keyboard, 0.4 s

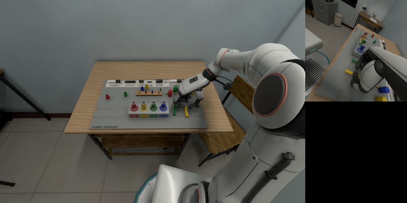R 183 572 422, 5 98 -17, -99 7 8, 5, tips 25 48 154, 25 86 156, 9 61 105, -14 57 94, -30 56 85. Camera 1435, 0 78 63, 100 0 0

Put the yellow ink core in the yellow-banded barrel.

> d1 f9 w1 k2 q4 j4 x1
